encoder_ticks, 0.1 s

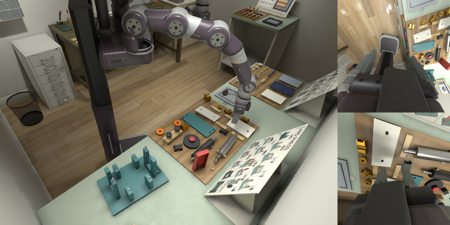R joints 27 86 2 57 0 35 11, 508 -414 931, 0 0 -100, -61 -79 0, 43. L joints -33 31 4 100 0 45 33, 411 -42 1232, 0 0 -100, 0 -100 0, 94. Torso joints 954. Base. Camera -97 -1015 1679, 26 68 -69, 95 -31 5
2351,3028,2071,2697,2047,2444,2176,43,1669,2405,2094,3181,2048,2561,2427,94,954,0,0,2048

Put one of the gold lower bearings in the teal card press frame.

2351,3031,2070,2694,2048,2446,2176,43,1669,2407,2093,3178,2047,2562,2427,94,954,-28,-34,2124
